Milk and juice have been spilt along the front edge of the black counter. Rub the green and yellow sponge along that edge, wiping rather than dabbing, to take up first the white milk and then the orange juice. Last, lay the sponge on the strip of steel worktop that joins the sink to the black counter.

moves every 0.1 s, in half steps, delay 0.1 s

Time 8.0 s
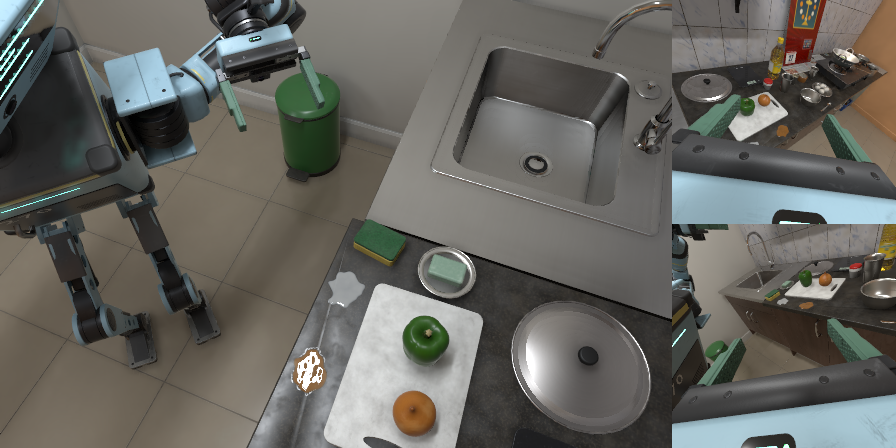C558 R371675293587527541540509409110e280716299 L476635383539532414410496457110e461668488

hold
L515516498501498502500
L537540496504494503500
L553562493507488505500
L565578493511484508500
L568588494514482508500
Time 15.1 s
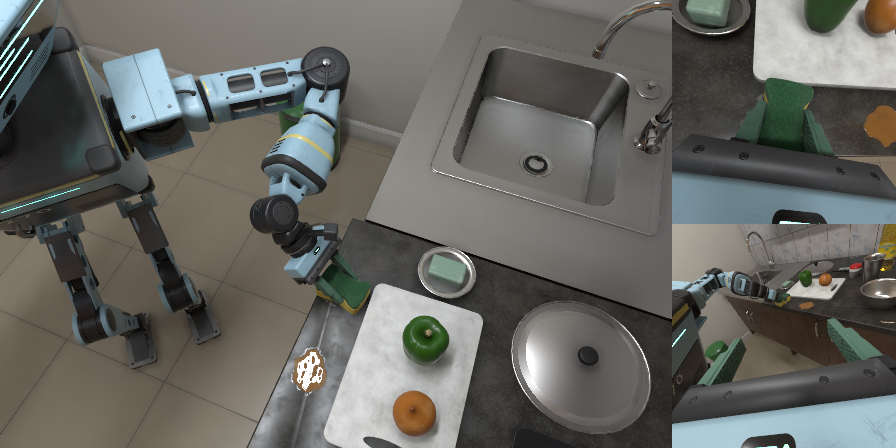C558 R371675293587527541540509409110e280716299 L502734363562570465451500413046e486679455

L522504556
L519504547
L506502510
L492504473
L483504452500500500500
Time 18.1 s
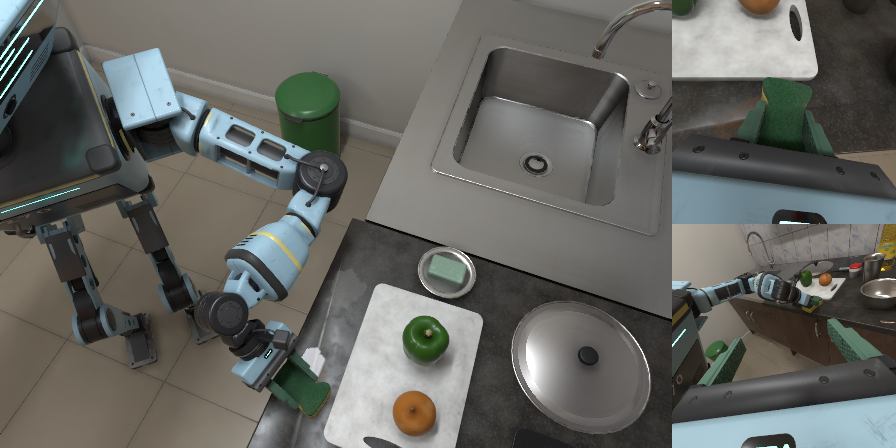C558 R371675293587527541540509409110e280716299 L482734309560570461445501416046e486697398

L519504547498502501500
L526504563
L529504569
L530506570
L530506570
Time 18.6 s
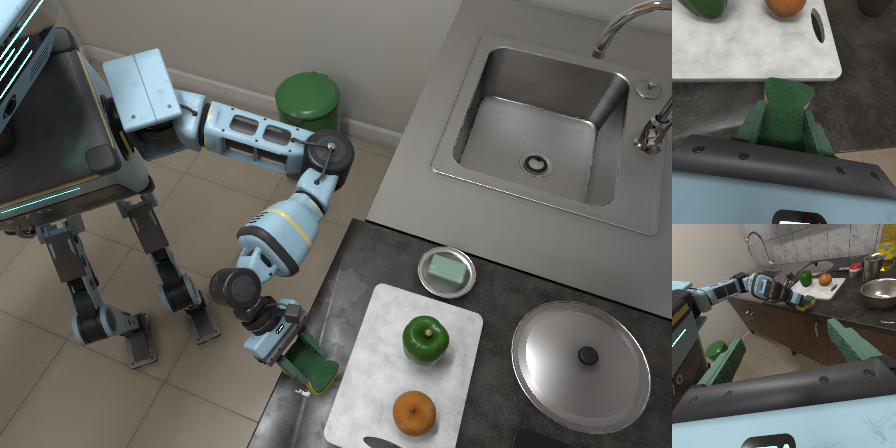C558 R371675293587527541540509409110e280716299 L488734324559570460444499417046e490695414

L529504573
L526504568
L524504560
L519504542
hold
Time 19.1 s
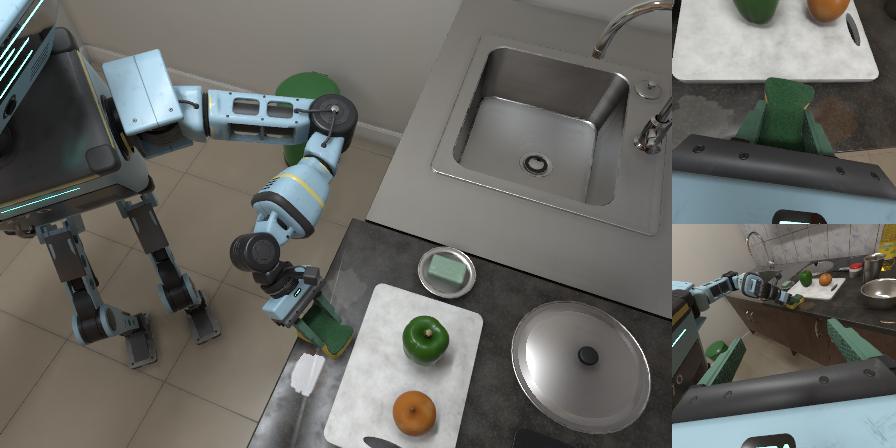C558 R371675293587527541540509409110e280716299 L493734339559569460444499417046e491690432

hold
hold
R500500500 L512482518
L525460536
L540448555500496500500
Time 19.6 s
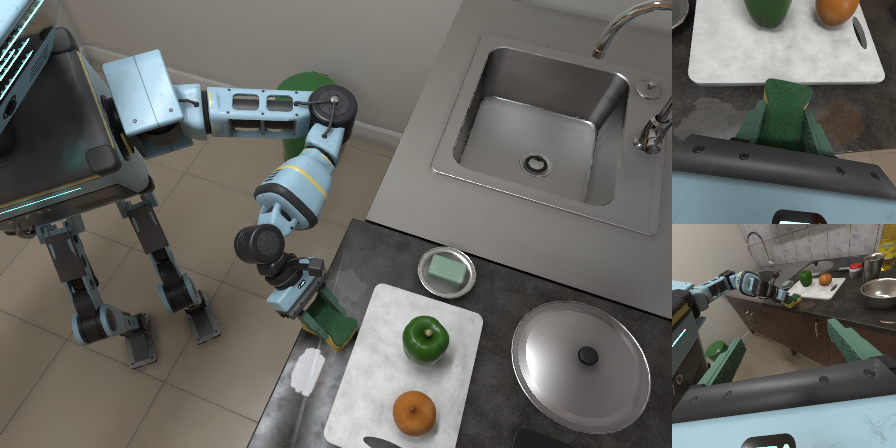C558 R371675293587527541540509409110e280716299 L496730344559570460445500417046e491686437

L550452573502492499500
L560468588502488499500
L566486594500484500500
L568496597500482500500
L566498598500482500500e459464582
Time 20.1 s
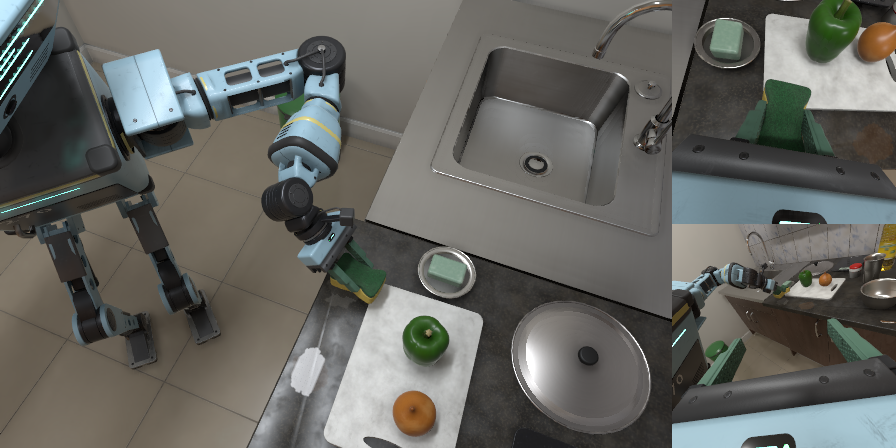C558 R371675293587527541540509409110e280716299 L512723367564570468455500411046e484674460

L566500598501480502500e458468569
L565500596500478500500e460468559
L565502596502480499500e460468555
L565500596500482500500e459476550
L565504596500482500500
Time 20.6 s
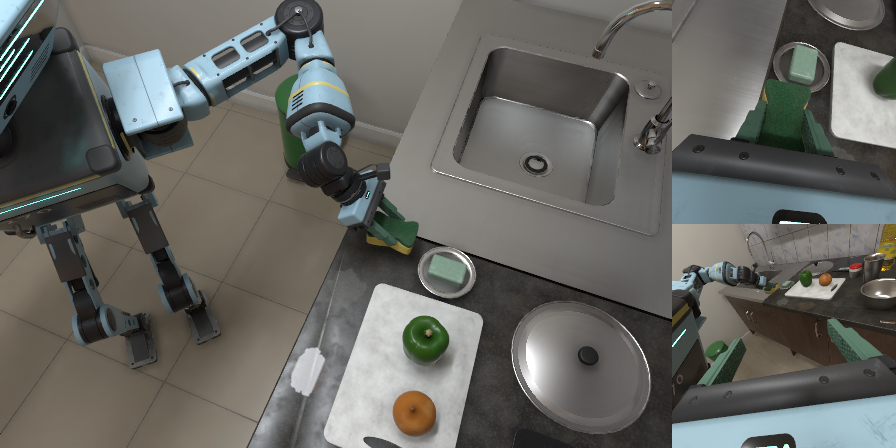C558 R371675293587527541540509409110e280716300 L529723393568570480472500404046e473666476

L564510595500484500500
L557526585500490500500
L547542572500494500500
L532546549
L519538526
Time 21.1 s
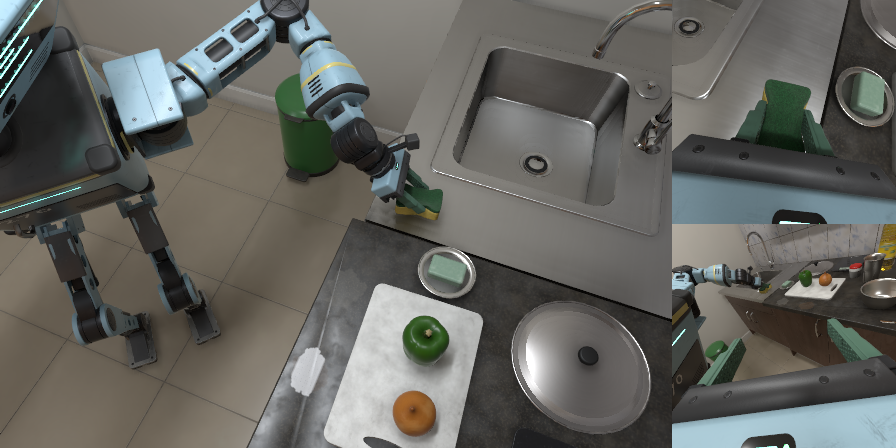C558 R371675293587527541540509409110e280716300 L543730414570570486480500402046e467663482

L508522510
hold
hold
hold
L500502500501500502535
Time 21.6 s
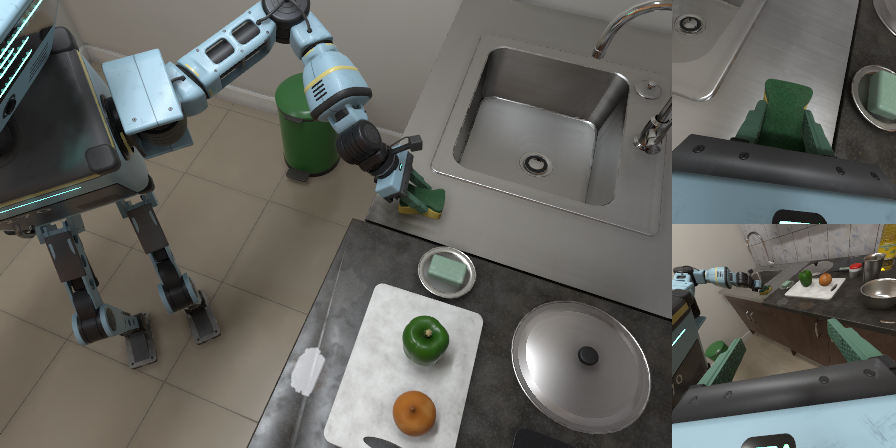C558 R371675293587527541540509409110e280716300 L544733415570570485480500402046e467663482

hold
hold
hold
hold
hold
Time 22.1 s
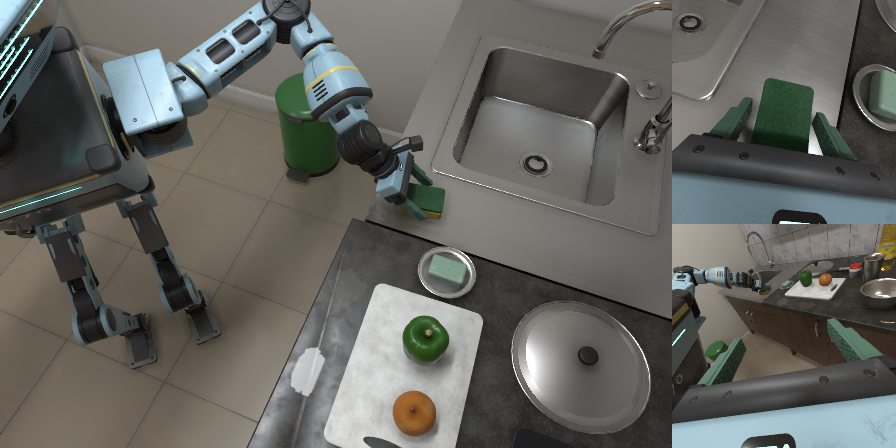C558 R371675293587527541540509409110e280716300 L544733415570570486480500402081e467663482

L493488499500500500512
L481466504
L470444508500500500519
L461430508e461480529
L459424509
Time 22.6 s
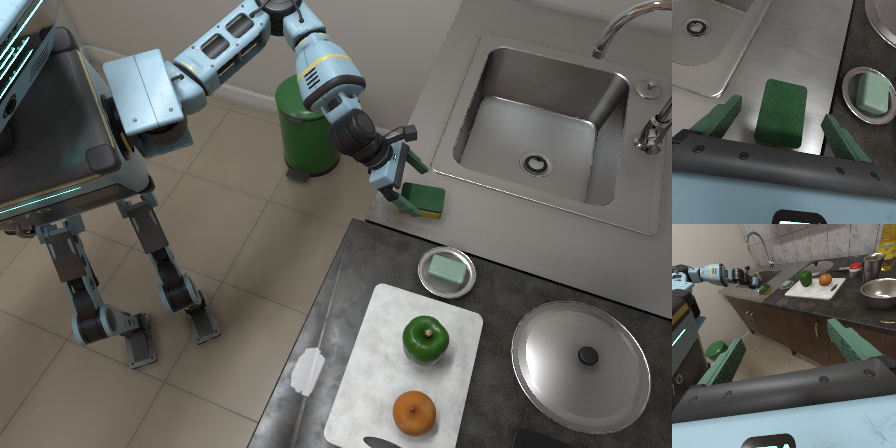C558 R371675293587527541540509409110e280716300 L538722416570570486480500402110e461659486

L459420509
L461428508
L469442506
L480462505
hold
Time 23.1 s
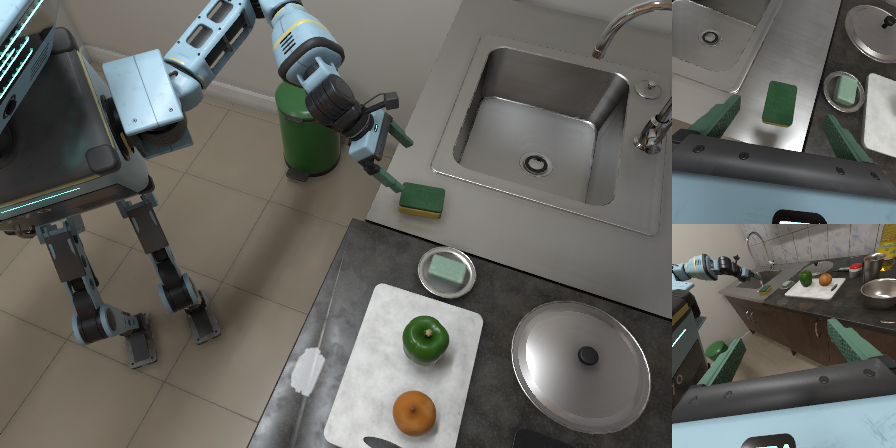C558 R371675293587527541540509409110e280716299 L529705418570570486480500402110e452653491

L500498500
hold
hold
L500500500
hold
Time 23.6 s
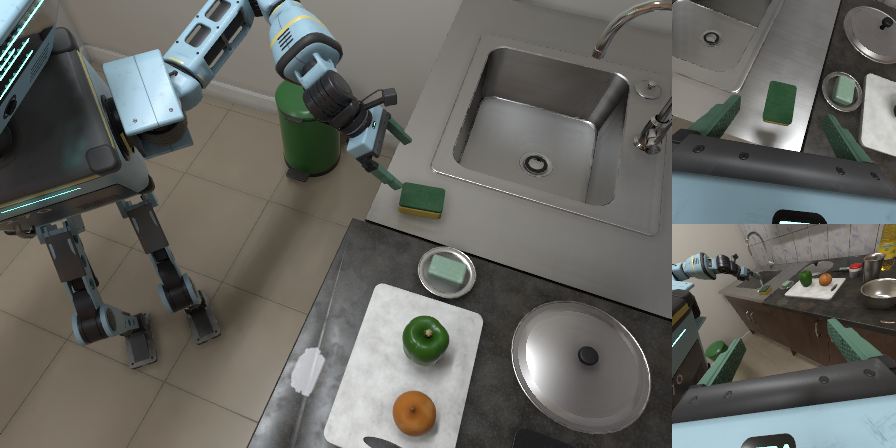C558 R371675293587527541540509409110e280716299 L529705418570570486480500402110e452653491

hold
hold
hold
hold
hold
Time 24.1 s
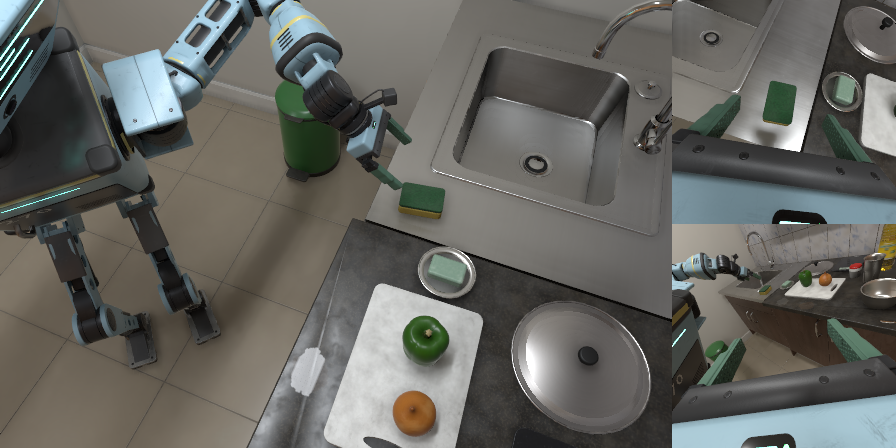C558 R371675293587527541540509409110e280716299 L529705418570570486480500402110e452653491

hold
hold
hold
hold
hold
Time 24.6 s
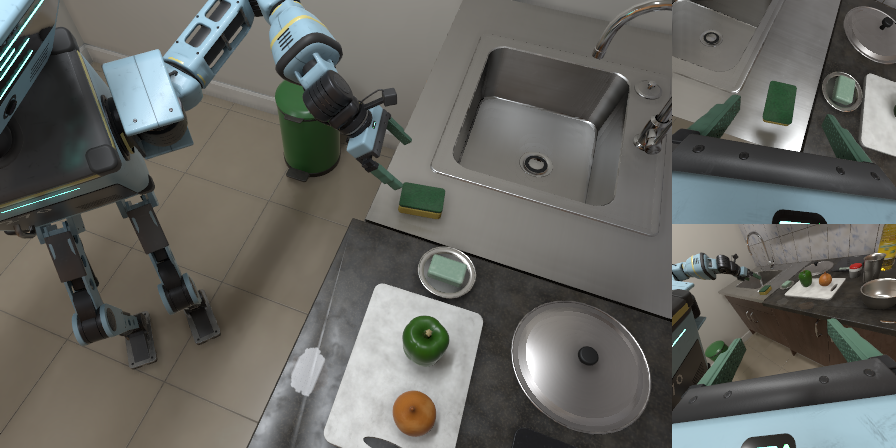C558 R371675293587527541540509409110e280716299 L529705418570570486480500402110e452653491

done
